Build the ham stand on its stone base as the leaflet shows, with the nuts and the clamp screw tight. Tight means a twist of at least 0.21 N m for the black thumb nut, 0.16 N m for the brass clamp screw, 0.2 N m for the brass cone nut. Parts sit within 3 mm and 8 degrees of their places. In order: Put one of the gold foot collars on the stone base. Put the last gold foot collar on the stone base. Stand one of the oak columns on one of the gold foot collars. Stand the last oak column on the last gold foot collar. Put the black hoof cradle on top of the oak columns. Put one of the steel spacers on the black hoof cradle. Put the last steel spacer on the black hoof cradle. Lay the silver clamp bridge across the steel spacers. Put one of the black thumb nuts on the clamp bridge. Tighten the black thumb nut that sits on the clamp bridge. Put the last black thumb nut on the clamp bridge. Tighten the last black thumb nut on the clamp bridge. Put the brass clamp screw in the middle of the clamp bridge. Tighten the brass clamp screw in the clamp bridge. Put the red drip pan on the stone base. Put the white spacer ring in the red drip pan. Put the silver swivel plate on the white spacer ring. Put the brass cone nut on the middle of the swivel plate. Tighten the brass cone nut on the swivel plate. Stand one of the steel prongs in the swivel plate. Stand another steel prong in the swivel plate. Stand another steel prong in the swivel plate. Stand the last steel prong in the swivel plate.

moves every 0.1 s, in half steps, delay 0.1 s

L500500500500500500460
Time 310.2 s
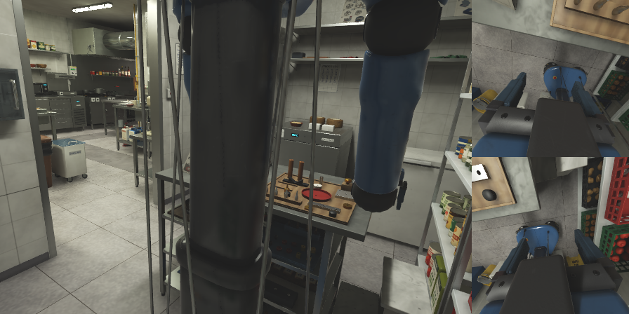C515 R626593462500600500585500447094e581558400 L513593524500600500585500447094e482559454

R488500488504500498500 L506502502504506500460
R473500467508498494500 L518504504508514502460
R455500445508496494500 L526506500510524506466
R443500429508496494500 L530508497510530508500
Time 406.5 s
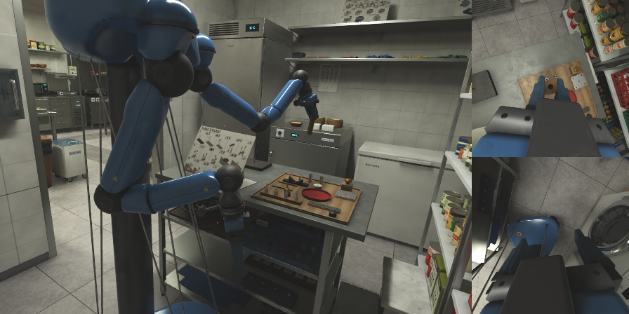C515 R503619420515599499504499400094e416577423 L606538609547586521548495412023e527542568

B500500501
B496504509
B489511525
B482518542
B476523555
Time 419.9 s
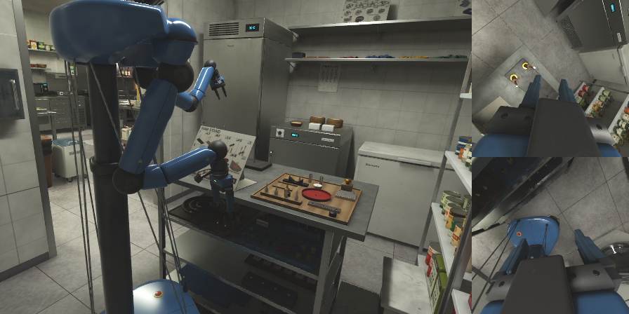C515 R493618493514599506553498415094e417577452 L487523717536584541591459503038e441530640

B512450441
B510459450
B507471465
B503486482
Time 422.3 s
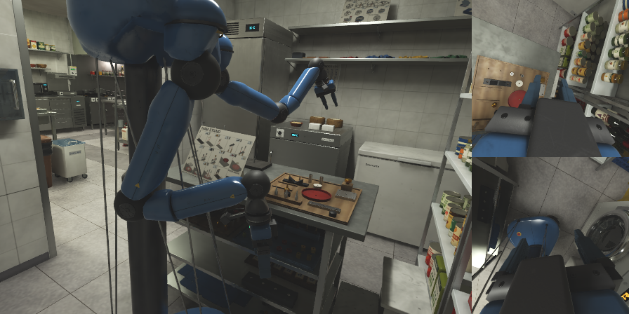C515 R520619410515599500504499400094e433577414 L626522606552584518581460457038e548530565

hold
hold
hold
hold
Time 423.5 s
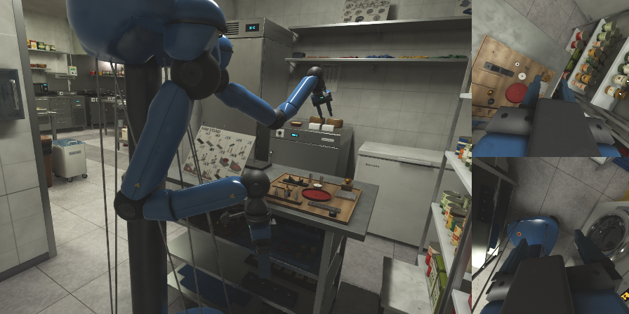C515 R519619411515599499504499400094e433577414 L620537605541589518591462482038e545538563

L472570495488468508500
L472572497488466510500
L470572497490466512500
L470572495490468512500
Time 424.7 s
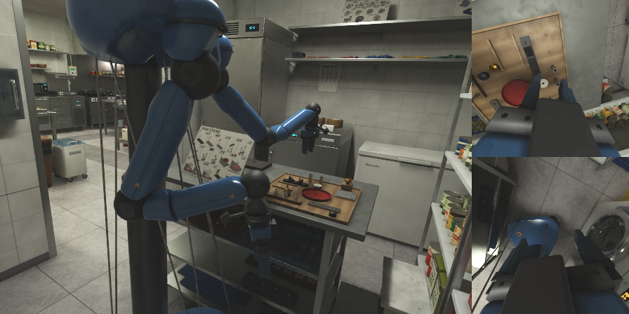C515 R519619411515599499504499400094e433577414 L599586602502599517580488558038e534557554

L462568489500468514500
L462570491500468514500
L466566491502470514500
L472562493502476512500
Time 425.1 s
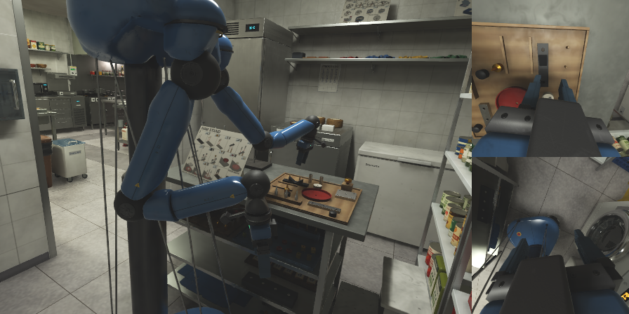C515 R519619411515599499504499400094e433577414 L591602599487598514564497577038e531561552

L480556496502482508500
L488542498502490504500
L496526498
L498512500
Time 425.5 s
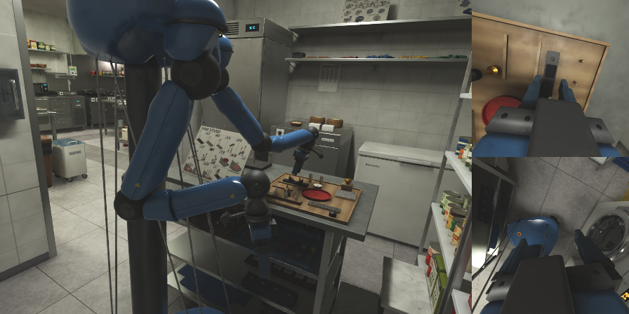C515 R520619411515599499504499400094e433577414 L586614598479597513553500585038e530563551

L498504500500500500500
L500500500
hold
hold
hold
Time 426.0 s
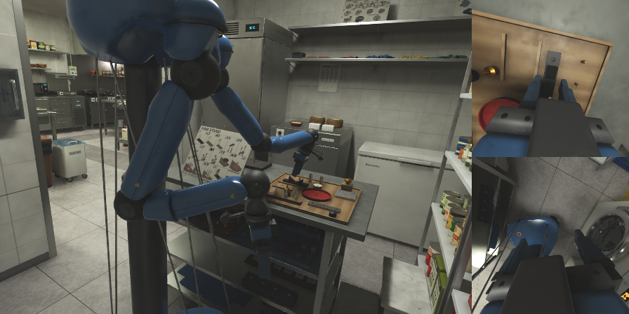C515 R520619411515599499504499400094e433577414 L586616598478597513553500585038e529563551

hold
L502514500
L506530498502500502500
L504534498
L502532500
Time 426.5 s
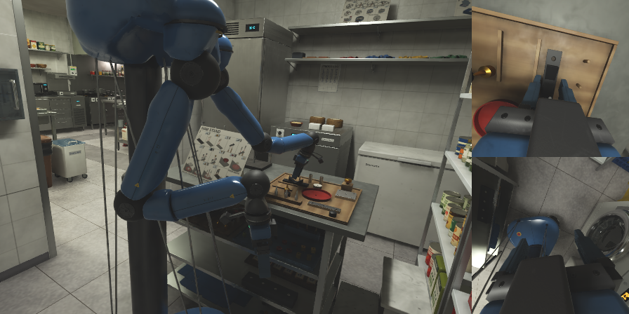C515 R519619411515599499504499400094e433577414 L587620598477596514553500585038e530562551

L500532500
L500528500
L500516500
hold
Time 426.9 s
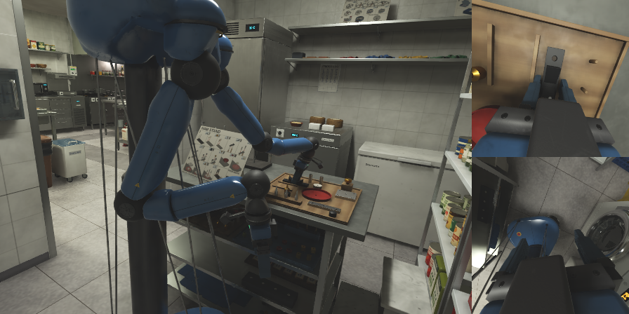C515 R519619411515599499504499400094e433577414 L587626598477596514553500585038e531562551

hold
hold
L498500500500500500462
hold
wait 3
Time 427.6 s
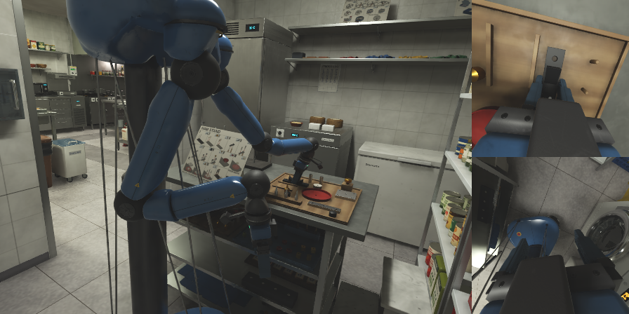C515 R519619411515599499504499400094e433577414 L587627598478596514553500585031e531562551

hold
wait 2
L502474502498502500500
L502450508498506498500
L506442522496516498500
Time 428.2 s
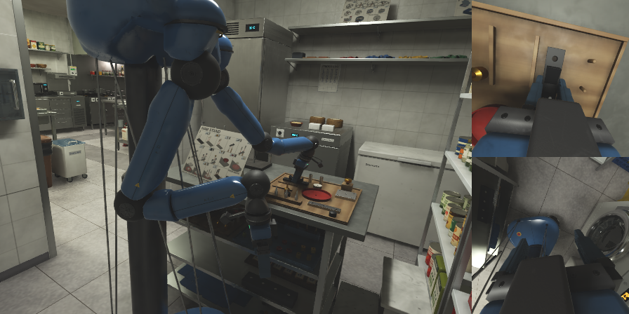C515 R520619411515599499504499400094e433577414 L587623599478597514554500584031e531562551

L505446534492528498500
L509446540490532498500
L509450540490532498500
L509448540492532496500
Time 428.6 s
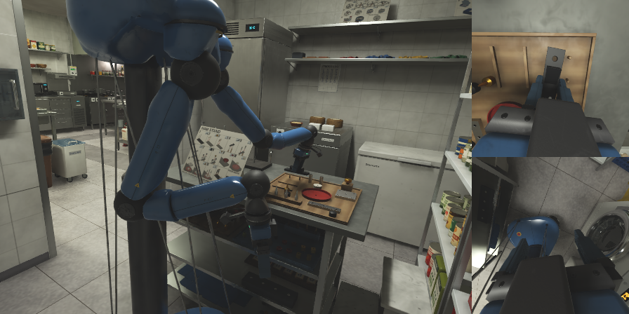C515 R519619411515599499504499400094e433577414 L589611606483598512570504571031e531559555

L509448540494532496500
L509448538494534496500
L509448540494534496500
L507448540496534496500
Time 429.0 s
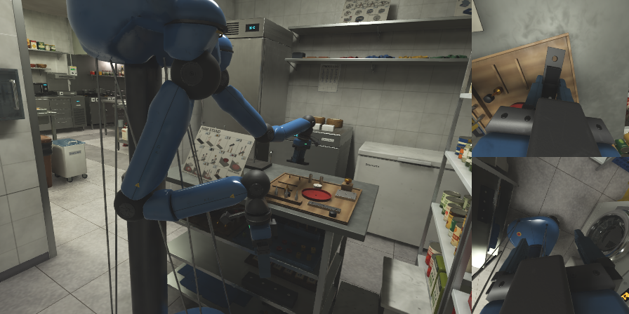C515 R520619411515599499504499400094e433577414 L591600615488599510586505551031e533553561

L509448540496532496500
L509448540496532496500
L509448540498534494500
L507450538500534494500
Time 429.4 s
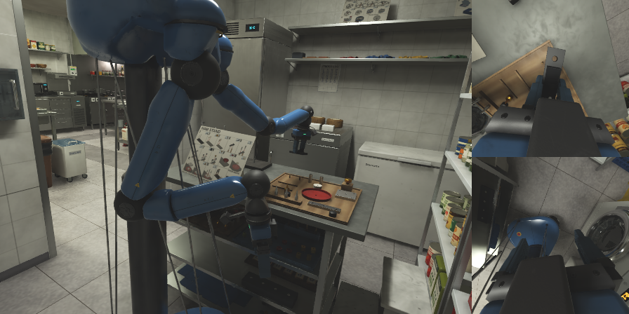C515 R520619411515599499504499400094e433577414 L593589624494599509596503527031e535546568

L507452536500530496500
L505460530500524498500
L506470522500518498500
L504484510500510498500
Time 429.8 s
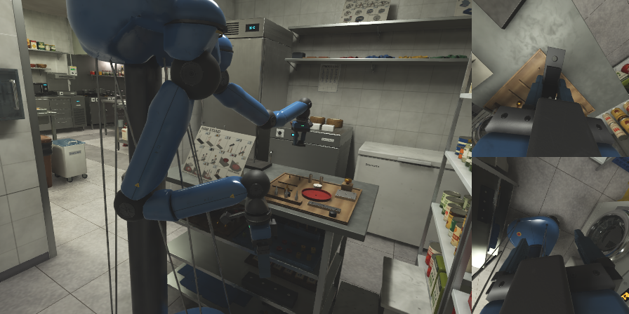C515 R519619411515599499504499400094e433577414 L594579631499599510600500506031e536539573

hold
hold
L498498500500500500500
B497504509
B492511524
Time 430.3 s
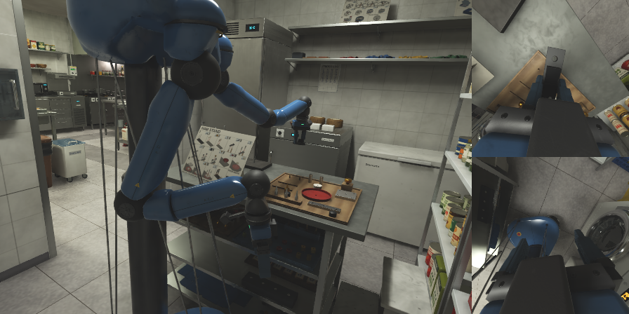C515 R520619411515599499504499400094e433577414 L595578632500600510600500503031e536537574

B486519539
B482524551
L492504510 B478528561
B476531567
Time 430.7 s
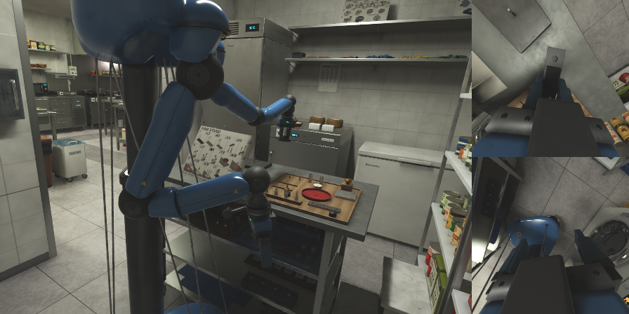C515 R521619425514599501515499401094e434577419 L571578653499599510599500514031e519537590

B476531567
B478528562
L502494494 B481524554
B485518541
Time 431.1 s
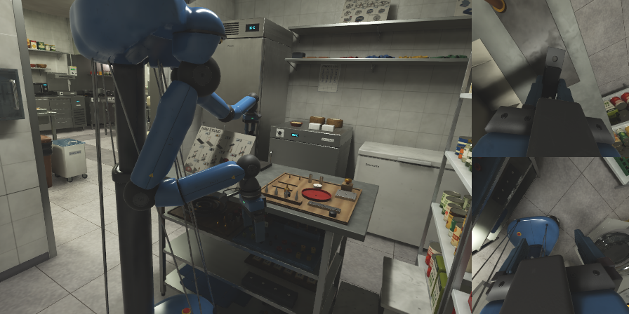C515 R516618453514599504534499406094e433577429 L520579687497600509594499534031e483537614

B491512526
hold
hold
hold
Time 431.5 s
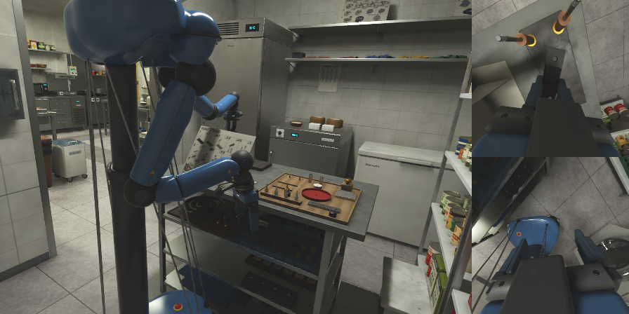C515 R513618464514599505542498409094e432577433 L496578698497600509591499542031e466537621

hold
hold
hold
hold
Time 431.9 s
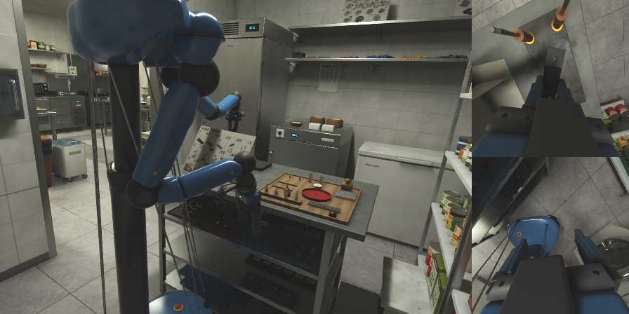C515 R514619463514599505542499409094e432577433 L498578697496599509591500542031e467537621

hold
hold
hold
hold
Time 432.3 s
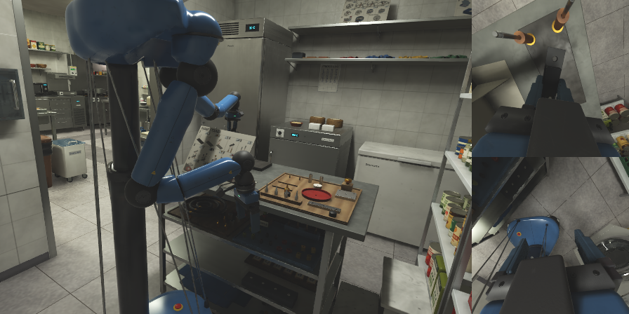C515 R514619464514599505542499409094e432577433 L498578697496600509591499542031e466537621

hold
hold
hold
hold
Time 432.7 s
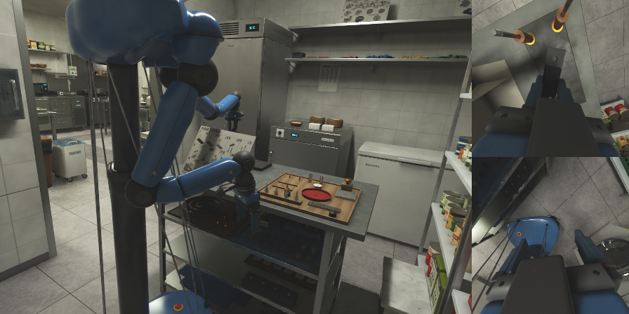C515 R514619464514599505542499409094e432577433 L498578697496600509591499542031e466537621

hold
hold
hold
hold
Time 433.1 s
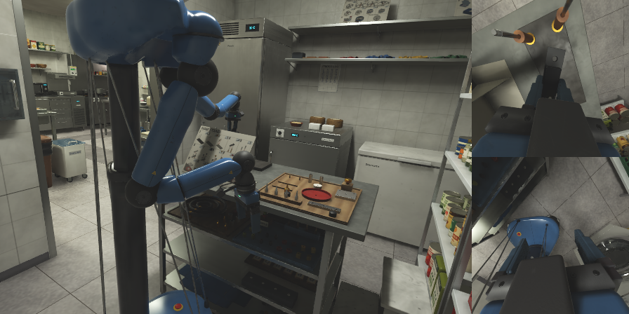C515 R514619464514599505542499409094e432577433 L498578697496600509591500542031e466537621

L490482508500510498500
L482466518502520498500
L476452524504528498500
L473448528504534496500
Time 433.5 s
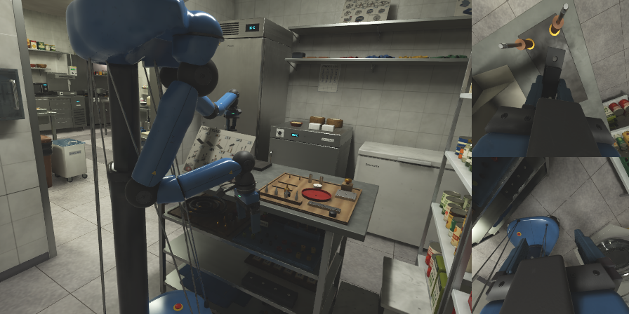C515 R514619464514599505542499409094e432577433 L495574700498599510595498532031e465536622

L471448529504536496500
L469452529506536498500
L469462529506536498500
L469470529506534498500
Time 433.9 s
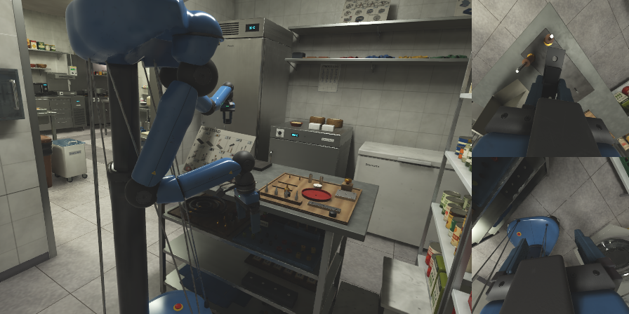C515 R514619464514599505542499409094e432577433 L489563706504599514600495505031e461531626

L467480527506534500500
L467488527508536500500
L467496527508536500500
L468504525508534500500
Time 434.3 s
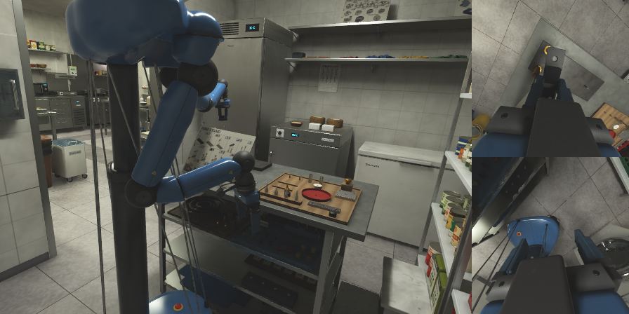C515 R514619464514599505542499409094e432577433 L482559713509598517597495477031e456528630

L468512525510532500500
L470518523510532500500
L474520522508528502500
L480520516506522502500
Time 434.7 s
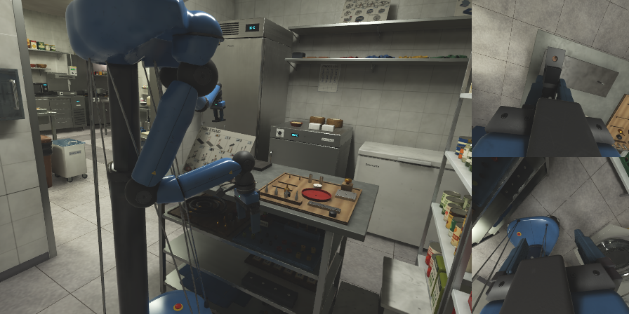C515 R514619464514599505542499409094e432577433 L475563718513597521589498454031e451528631

L488522510504512500500
L494522504502506500500
hold
L500502500
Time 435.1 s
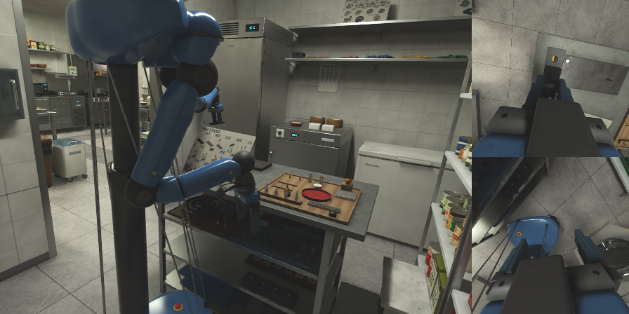C515 R514619464514599505542499409094e432577433 L473568720515597522584500446031e449529631

hold
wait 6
L500498498
hold
hold
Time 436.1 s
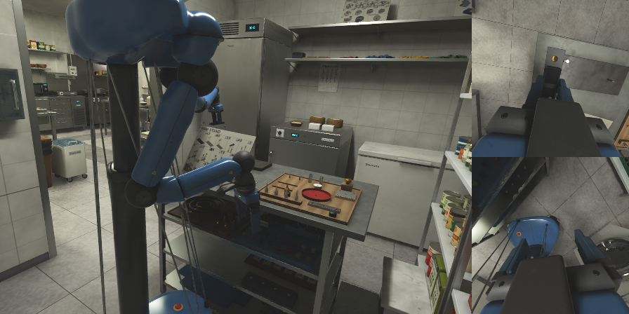C515 R514619464514599505542499409094e432577433 L473567720514596522584500446031e449529631

L518498486502500494500
L534500477504500490500
L530506479
L518508486500500496500
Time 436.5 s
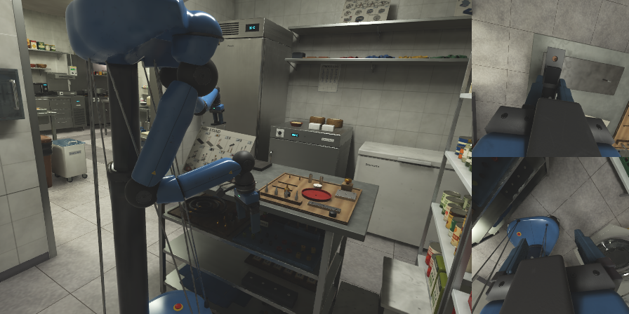C515 R514619464514599505542499409094e432577433 L476568718518595524584497446031e449534629

L508508494
L502510498
L498510500
L498510500
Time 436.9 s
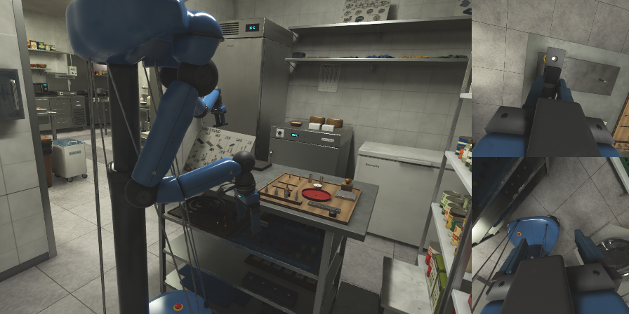C515 R514619464514599505542499409094e432577433 L479570716520595524584496446031e450536627

L500506500
hold
hold
hold
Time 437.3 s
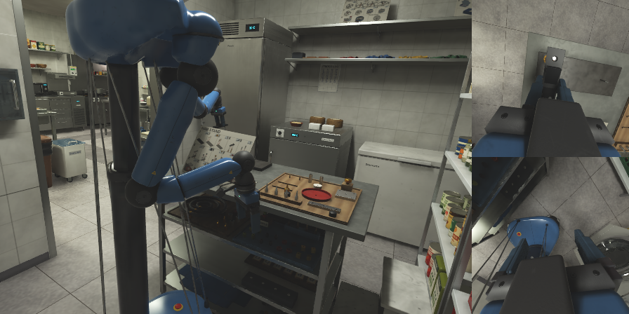C515 R514619464514599505542499409094e432577433 L479571716520595524584496446031e450537627

L498504498
L496512498
L496516498
L496516498
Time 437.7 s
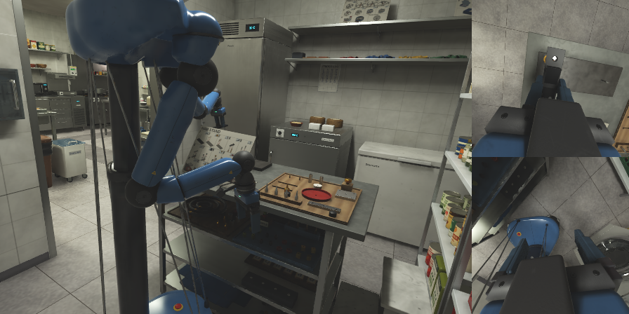C515 R514619464514599505542499409094e432577433 L479573716520595524584496446031e450538627

hold
L496502496500500500500
hold
hold
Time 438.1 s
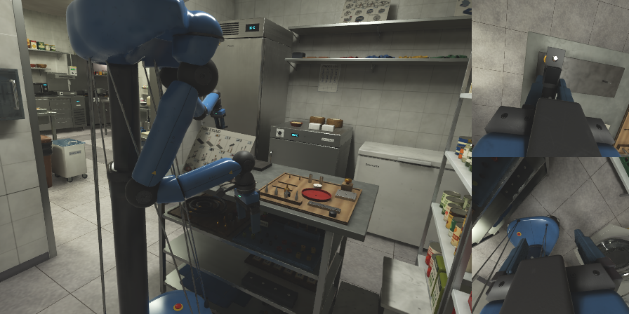C515 R514619464514599505542499409094e432577433 L479575716520595524584496446031e449539626

L498502496498500504500
L500508498498500508500
L502516498498500508500
L502522498498500508500
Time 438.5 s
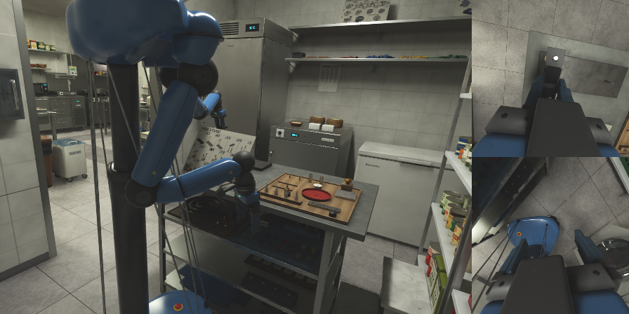C515 R514619464514599505542499409094e432577433 L479576716517596523584498446031e450538626

L500538498
L500552500
L500554500
L500544498
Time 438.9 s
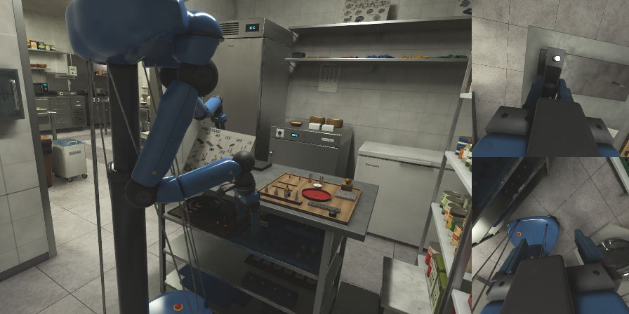C515 R514619464514599505542499409094e432577433 L479586716514596523584500446031e451539626

L500530498
L500518500
hold
hold
